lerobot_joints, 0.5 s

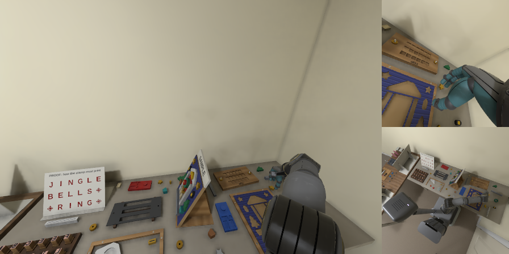R joints 23 10 -30 97 31 45 -44, 408 -320 159, -1 1 -100, 92 -39 -1, 37, tips 13 12 105, 20 61 106, 5 63 105. Torso joints 406. Base. Camera 30 143 635, 91 -15 -39, -17 -99 0
{"j1.pos": 22.9, "j2.pos": 10.3, "j3.pos": -30.0, "j4.pos": 96.9, "j5.pos": 31.1, "j6.pos": 44.9, "j7.pos": -44.4, "grip.pos": 46, "thumb_x.pos": 12.8, "thumb_y.pos": 12.0, "thumb_z.pos": 104.7, "index_x.pos": 19.8, "index_y.pos": 61.3, "index_z.pos": 105.6, "middle_x.pos": 5.2, "middle_y.pos": 62.8, "middle_z.pos": 105.3, "t1.pos": 406.0, "forward.pos": 0.0, "left.pos": 0.0, "turn_left.pos": 0.0}

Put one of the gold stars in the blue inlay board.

{"j1.pos": 29.3, "j2.pos": 40.4, "j3.pos": -30.3, "j4.pos": 71.9, "j5.pos": 39.8, "j6.pos": 39.3, "j7.pos": -32.6, "grip.pos": 13, "thumb_x.pos": 13.3, "thumb_y.pos": 26.4, "thumb_z.pos": 102.4, "index_x.pos": 19.3, "index_y.pos": 56.1, "index_z.pos": 104.4, "middle_x.pos": 5.2, "middle_y.pos": 56.5, "middle_z.pos": 103.6, "t1.pos": 406.0, "forward.pos": -0.2, "left.pos": -0.2, "turn_left.pos": 0.0}
